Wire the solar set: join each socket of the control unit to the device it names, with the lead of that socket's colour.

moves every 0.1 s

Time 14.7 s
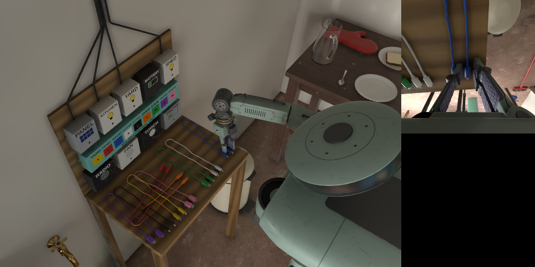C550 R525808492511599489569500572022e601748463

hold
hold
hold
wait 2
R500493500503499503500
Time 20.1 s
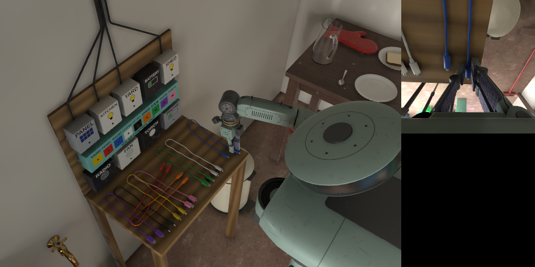C550 R531808491512599492556500583012e607749460

hold
hold
hold
hold
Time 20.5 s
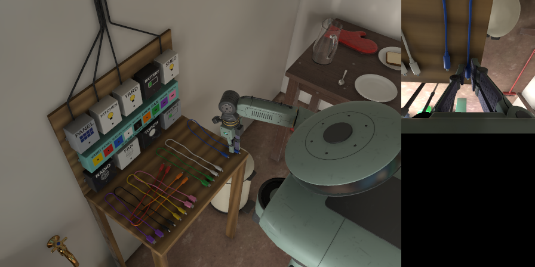C550 R531808491512599492556500583012e607749460

hold
hold
R501491501
R503480504e500487498
R508471510e502483496
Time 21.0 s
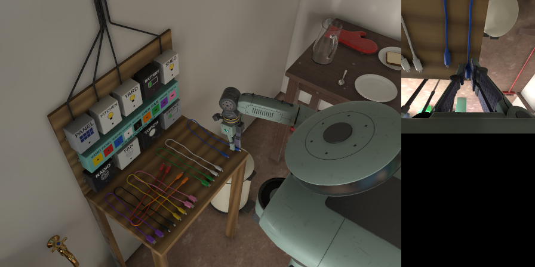C550 R532803492512599492556500583011e607747459

R510467514500502500500e501482496
R499461506500508500500e495482500
R483458493500516500500e486476504
R463469480500529499500e478476509
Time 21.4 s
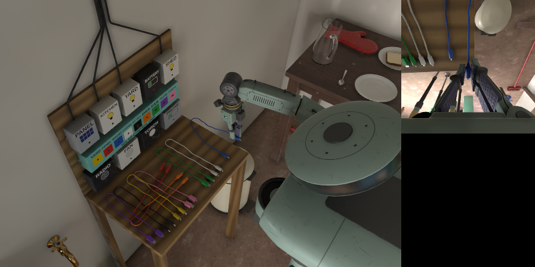C550 R530787492510599491569500573011e605739459

R450486472499540499500e473480512
R444498468498546500500e471483512
R442500467499548501500e471485511
R442500467499548501500e471484509
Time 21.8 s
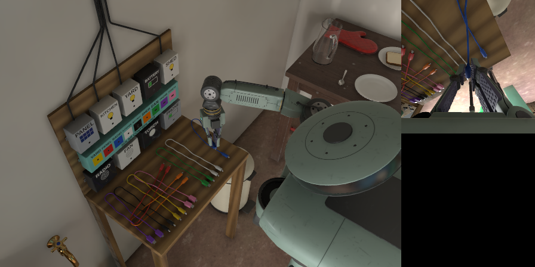C550 R510786481504599485597499526011e594731464

R442500468499548501500e470492511
R443501469499547501500e470498511
R441500467499548501500e467503513
R443500468499547501500e465501511
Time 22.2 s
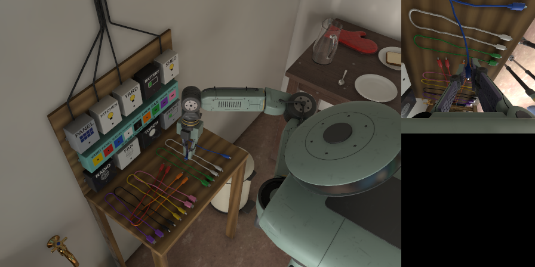C550 R484785466493599485588499453011e580728468

R443500468499547502500e462503511
R442501469499548502500e457503510
R442500469499548502500e452501507
R443500469500548502500e447503505
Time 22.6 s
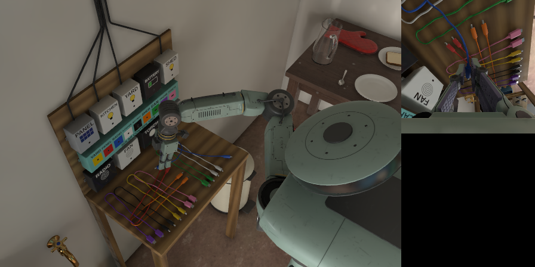C550 R461786453484598492540499408011e562729472

R443500468500548502500e442499500
R443500469500548502500e437500496
R442500469500548502500e432503491
R444503471500546502500e432505486
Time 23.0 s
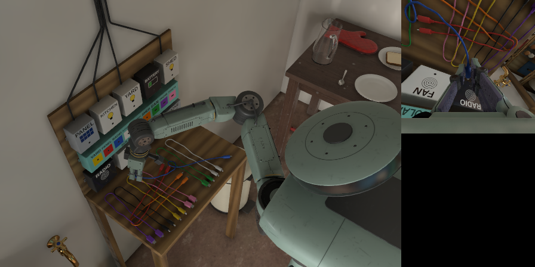C550 R437785440482598504475500403011e537729470

R448507474501542502500
R460519484501530501500
R472529495501518501500
R482528507
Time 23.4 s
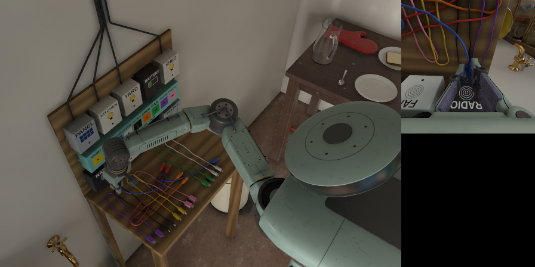C550 R423794435484598512441500419011e516731463

R486520510
R492510508
hold
hold
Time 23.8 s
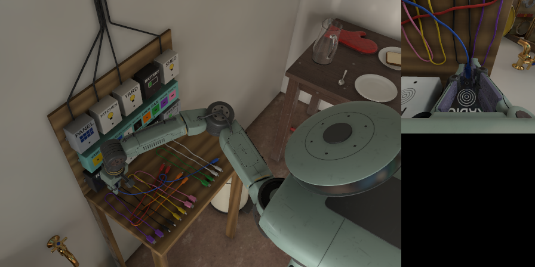C550 R420798437484598512441500419011e513735463

hold
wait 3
R499500501500501500500
R497499503499502500500
R496499504499502499500e497498498
